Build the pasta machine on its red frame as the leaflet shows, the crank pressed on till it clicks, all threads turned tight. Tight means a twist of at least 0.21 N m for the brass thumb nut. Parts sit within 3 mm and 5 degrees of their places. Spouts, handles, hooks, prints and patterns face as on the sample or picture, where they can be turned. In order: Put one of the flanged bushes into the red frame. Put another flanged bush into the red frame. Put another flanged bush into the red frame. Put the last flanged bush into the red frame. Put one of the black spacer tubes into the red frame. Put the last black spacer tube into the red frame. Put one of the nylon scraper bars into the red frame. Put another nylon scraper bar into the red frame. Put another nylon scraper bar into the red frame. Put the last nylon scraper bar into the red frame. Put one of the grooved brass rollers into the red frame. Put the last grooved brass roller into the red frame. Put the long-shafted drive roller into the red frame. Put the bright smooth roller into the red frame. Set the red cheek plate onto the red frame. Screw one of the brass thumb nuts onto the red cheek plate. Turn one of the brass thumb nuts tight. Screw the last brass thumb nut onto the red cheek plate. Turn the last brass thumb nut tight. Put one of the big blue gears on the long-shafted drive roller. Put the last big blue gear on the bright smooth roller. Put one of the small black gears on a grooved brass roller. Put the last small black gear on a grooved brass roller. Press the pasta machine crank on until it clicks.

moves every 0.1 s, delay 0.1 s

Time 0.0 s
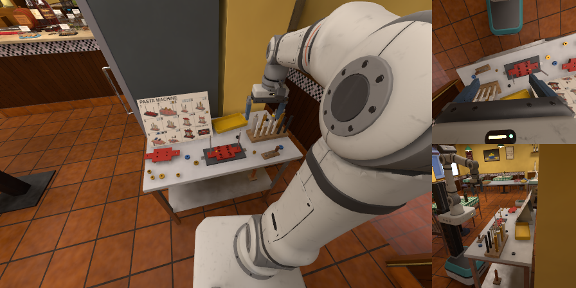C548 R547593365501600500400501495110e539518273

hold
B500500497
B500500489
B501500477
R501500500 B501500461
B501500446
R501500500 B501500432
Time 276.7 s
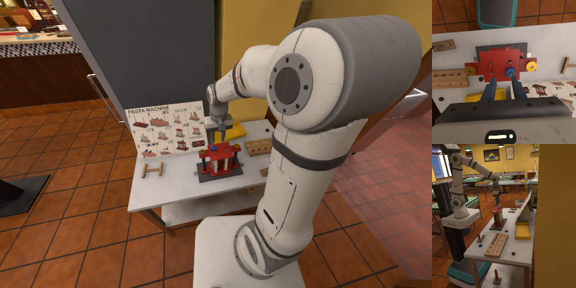C548 R506625364500600501403500476038e531520288

R558502505
R559507505
R558512505
R557517504
R555521504
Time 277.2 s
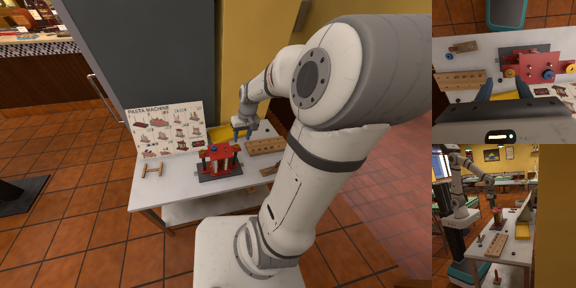C548 R534627367500600500403500476049e537519287

R554524504500501499500
R554526505
R554527505
R553527505
R553527504
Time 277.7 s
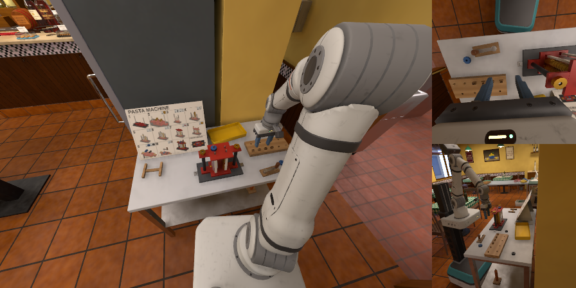C548 R561639369500600500403500477049e545522296

R553527504
R554526505
R553526505
R552526505
R545527504
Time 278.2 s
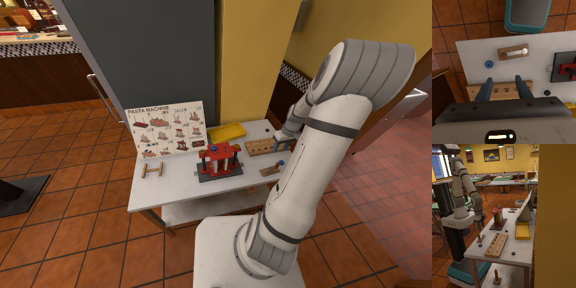C548 R588652371500600500403500477049e558529309

R535528503
R520526502
R508521501
R501512500
hold
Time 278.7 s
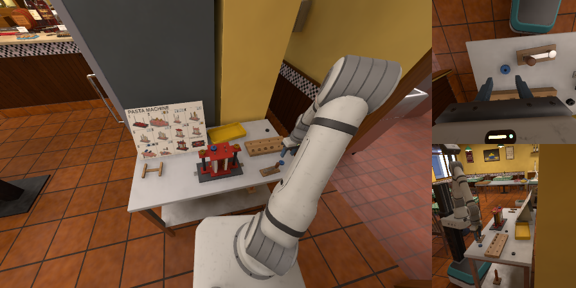C548 R600665373500600500403500477049e568537318

hold
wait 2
R499508499500500500492
R498517499
R498527499
R498531499
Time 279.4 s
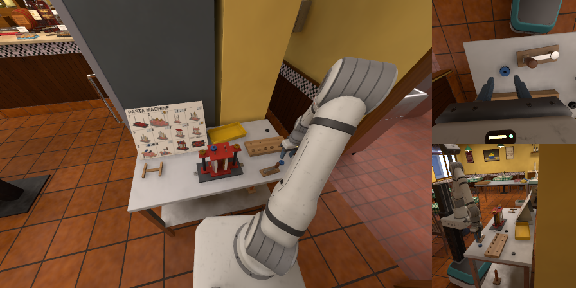C548 R600669372501600500403500477041e570540321

R499529499
R499522499
R500515500
R500510500
R500505500
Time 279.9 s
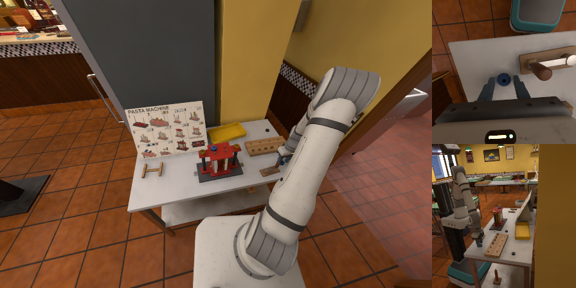C548 R599681372500600500403500477041e573546327

hold
hold
R500499500500501500478
hold
R500500500500500500500
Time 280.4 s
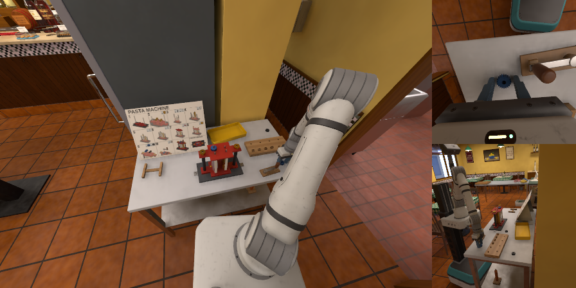C548 R599682372500600500403500477041e573546327

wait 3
R500500500500500500492
hold
hold
R499488500
R495476499
R482466497
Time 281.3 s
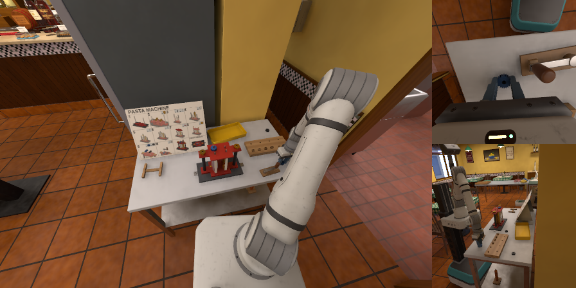C548 R599681372500600500403500477027e573545326

R468465495500501500500
R458464494
R453464492
R452464492500501501500
R451465492
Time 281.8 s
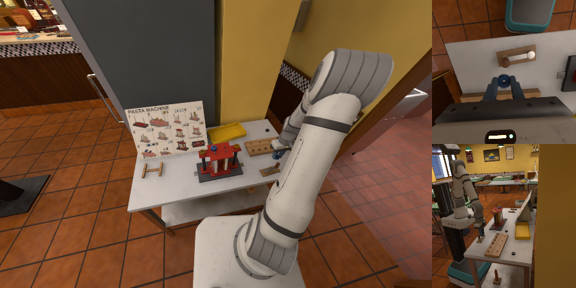C548 R584663370501600500402501478027e560533315

R451465493
R451465492499501500500
R451464493500502500500
R452465493
R452464493500501501500
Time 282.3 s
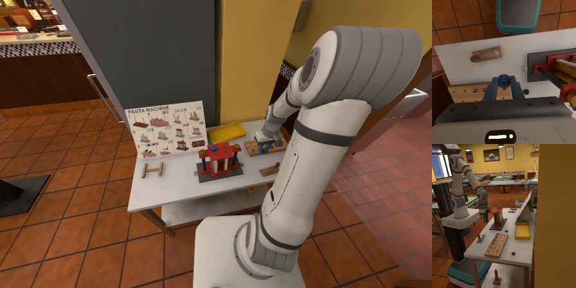C548 R557644365501600501402502481027e543522295

R451465493
R450466493499501501500
R448469493
R446472493500502501500
R445477492
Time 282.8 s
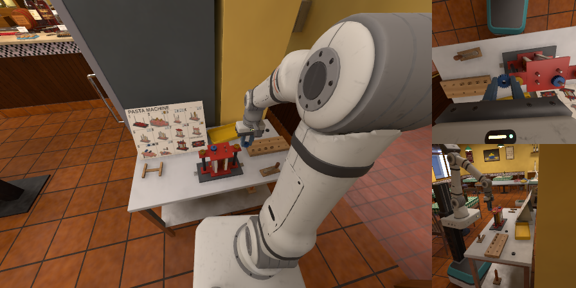C548 R531627361501600500402501482027e537519281

R443482492
R444487492499501501500
R451494494
R461501495500501501500
R476511497
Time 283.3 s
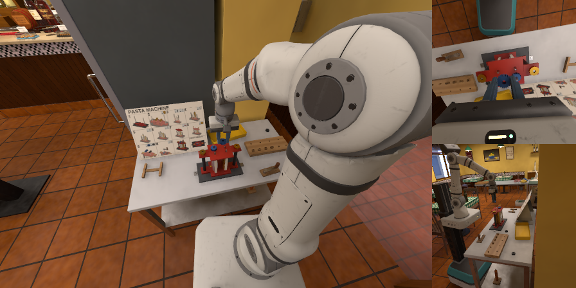C548 R505620357501600500401501484027e533518280

R489516499
R497512500
hold
R500500500
hold
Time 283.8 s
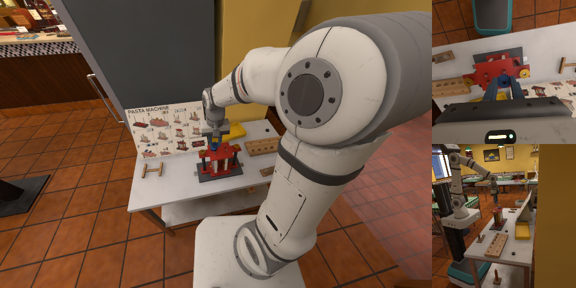C548 R501625356500600501401500485027e532519282

hold
R500512500
R500523499
R500528499
R500524499500501500500
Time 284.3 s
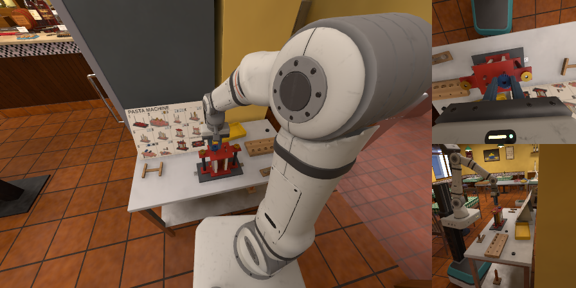C548 R501631356500600501401500485027e531519284

R500518499
R500512500
R500506500
R500504500
hold
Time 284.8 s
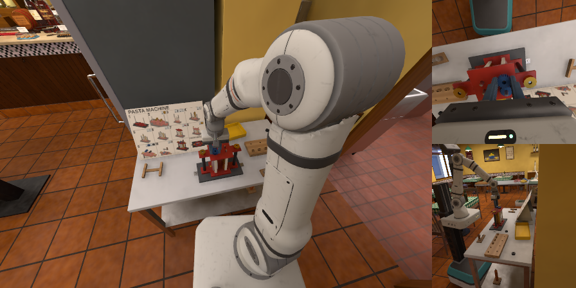C548 R500637356500600501401500485027e529520289

hold
R500504500
R500505500500500499510
hold
hold
hold
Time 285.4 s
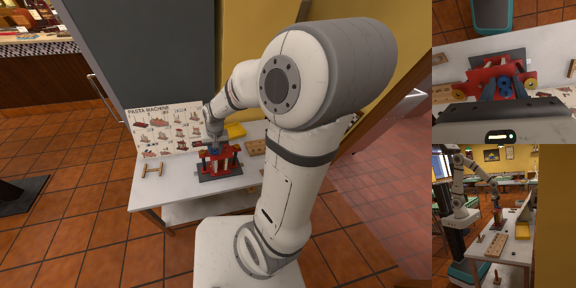C548 R500638356501600501401501485037e529521289

R501498500
R500495500
R500490500
R500488500
R500490500
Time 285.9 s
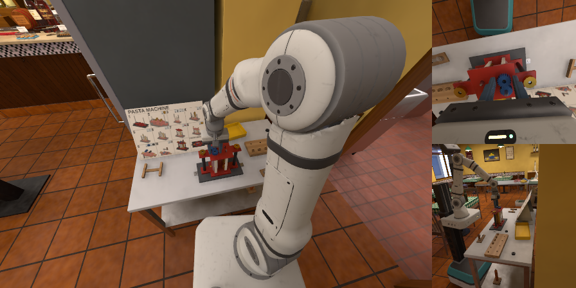C548 R500635356501600501401501485037e529520288

R500495500
hold
hold
R500500500500500500477
hold
hold
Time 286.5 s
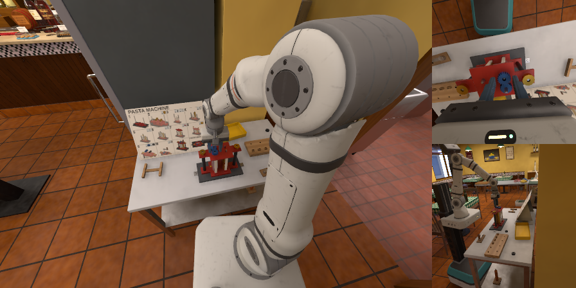C548 R500634356501600501401501485037e530520287

hold
hold
hold
R500501500
R500506500
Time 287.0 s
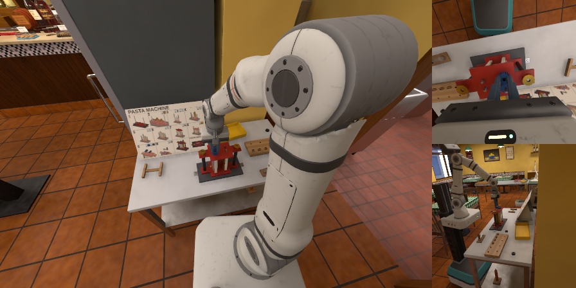C548 R500634356501600501401501485014e530520287

R500511500
R500514500
R501513500
R500511500
hold
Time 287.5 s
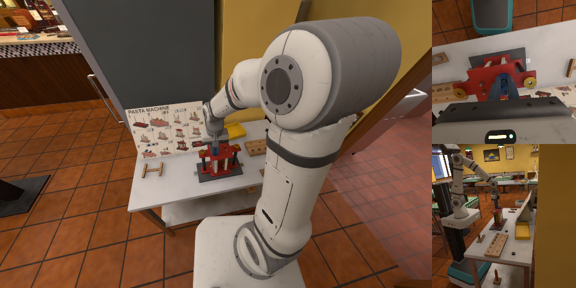C548 R500637357500600501401500485014e529521289

hold
R500503500
R500497500
R500494500
R500491500
R500492500
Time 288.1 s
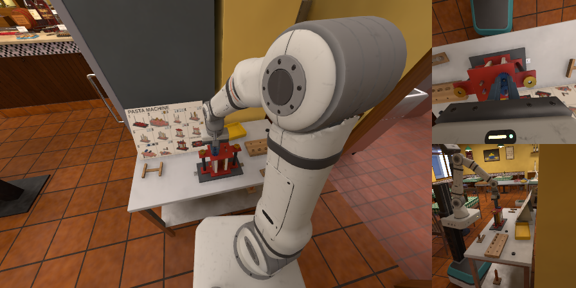C548 R500636356501600501401501485014e529520288

R501492501
R502488503500499500500
R506483507500498500530
R515485518500495500500
R524491530500493500500
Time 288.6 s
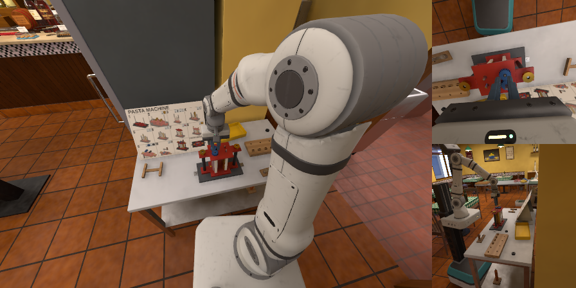C548 R501630357501600501401501484015e530520286

R531501540500491500500
R534507544500489500500
R535514544500489500500
R534520543500490500500
R532528540500491500500
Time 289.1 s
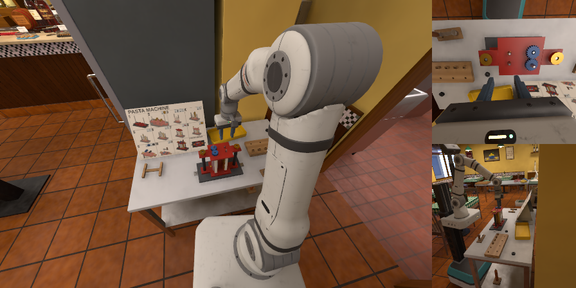C548 R516631376500600500405500469044e532523299

R529533537501491500500
R525540532501492499500
R521545526501493499500
R514549518
R508547511500498500500
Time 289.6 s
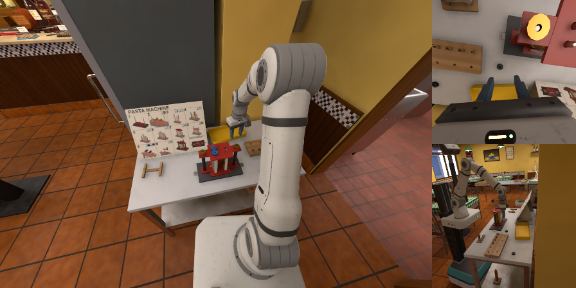C548 R530648394500600500411500455044e535533320

R503537505
R501525501501499500500
R500512499
R500504499
hold
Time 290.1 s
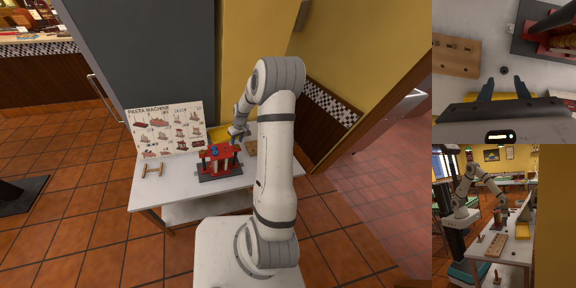C548 R532665397500600501412501453044e535541330

hold
hold
R500507500500500500492
R500517500
R500527500
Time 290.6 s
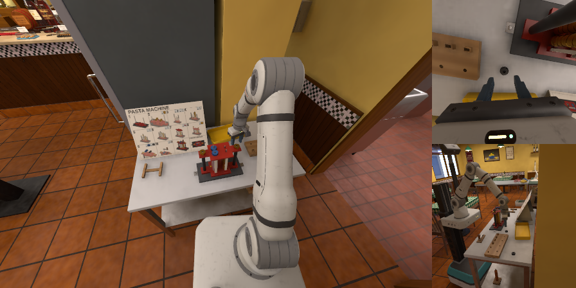C548 R532667397500600501412501453044e535541331

R500531500
R500528500
R500522500
R500515500
R500510500
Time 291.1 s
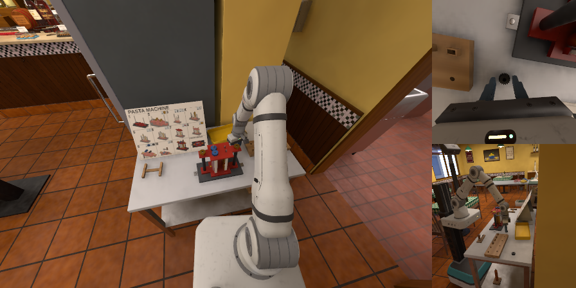C548 R532681397500600500412500453036e535549339

R500505500
hold
hold
R500500499500500500479
hold
R500499500
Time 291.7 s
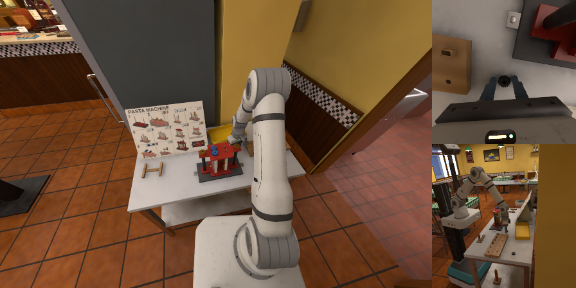C548 R532682397500600501412500453036e535550340

hold
hold
hold
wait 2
R500489500500500500490
R499477500
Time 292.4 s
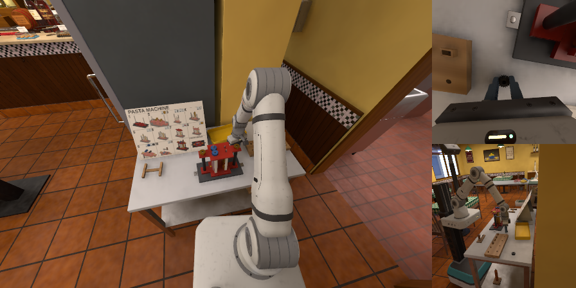C548 R532681397500600500412500453022e535549339

R499461499
R498452497500501500500
R496446494500503500500
R493446488499505500500
R489449481499507500500
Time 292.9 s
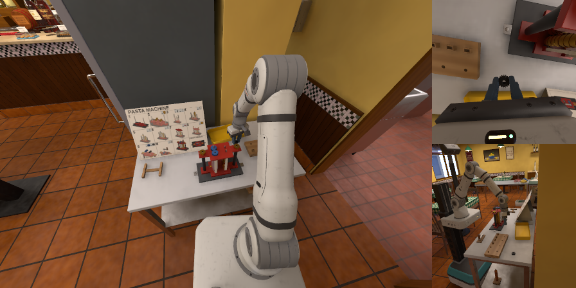C548 R531660395500600501411501455022e535539328

R485453476500509500500
R481457471500511500500
R479459468499512500500
R479460467499513500500
R479461467500513500500
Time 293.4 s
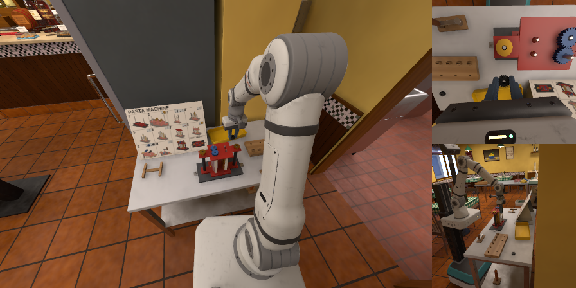C548 R521635380501600501403501474022e533525303

R480464469500512500500
R482468472499511501500
R486478478499509501500
R489488484499506500500
R494502491500503500500
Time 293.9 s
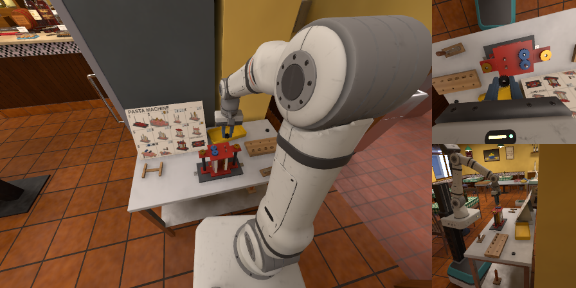C548 R514622368500600501400500491022e533520288

R497510496
R500510499
R500504500
hold
hold
hold
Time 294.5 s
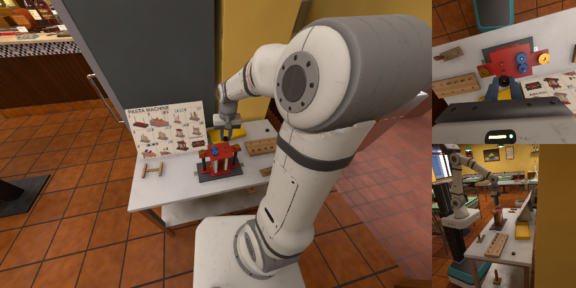C548 R513625366500600501400500492022e533520287

R500511500
R500523499
R500528499
R500524500500501500500
R500518500
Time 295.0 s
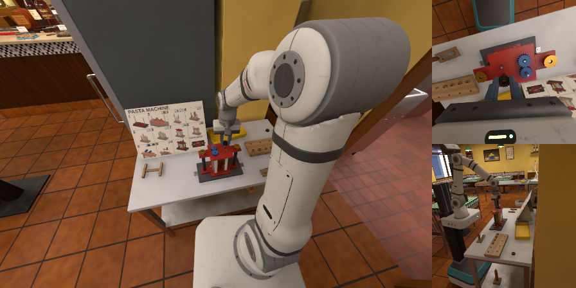C548 R513634366500600501400500492022e532521292

R500513500
R500506500
hold
hold
R500504500
R500505500499500500510
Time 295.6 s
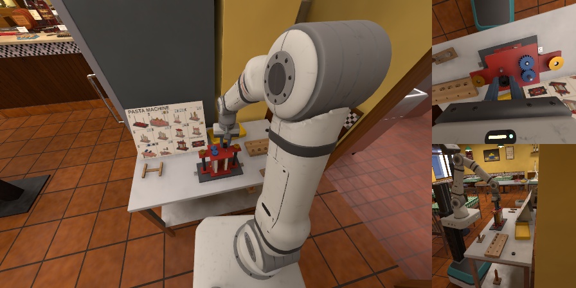C548 R513637366500600501400500493022e531522294

hold
hold
hold
R500498500
R500494500
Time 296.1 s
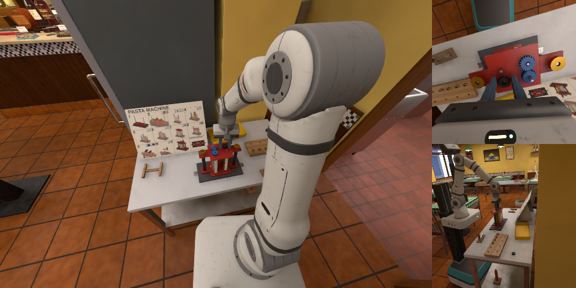C548 R513638366500600500400500493032e531522295

R500490500
R500489499
R500490500
R500494500
hold
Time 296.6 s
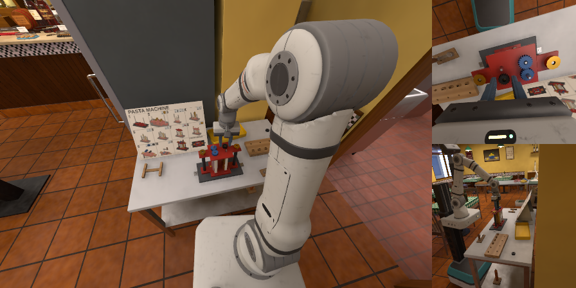C548 R512634366500600500400500493032e532521292

hold
R500500500500500500482
hold
hold
hold
hold
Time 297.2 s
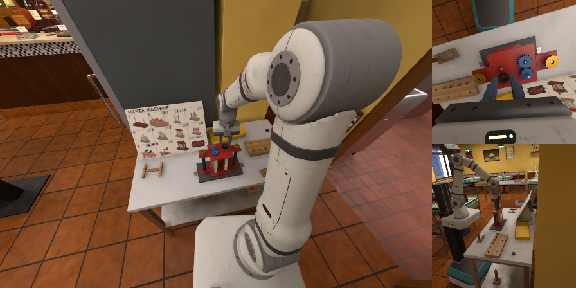C548 R513634366500600500400500493019e532521292

hold
R500501500
R500506500
R500512500
R500514500
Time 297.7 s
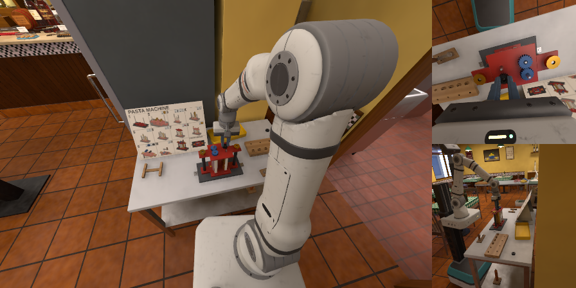C548 R512635366500600500400500493014e531521293

R500512500
R500509500
R500509500
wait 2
R500504500
R500499500
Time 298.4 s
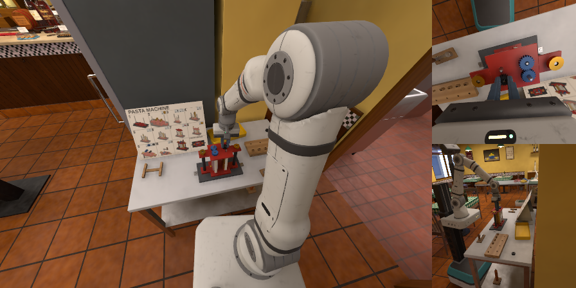C548 R512637366500600501400500493014e531522295

R500494500
R500489501
R502484503
R504483508500499500530
R511492521
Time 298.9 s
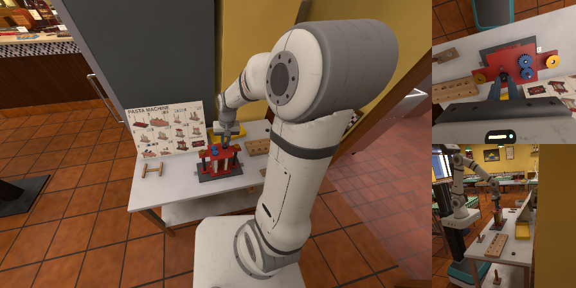C548 R513632367500600500400500493014e532521292

R519503534500498500500
R527512544500498500500
R532514548500498500500
R535515547501498500500
R538515545501498499500
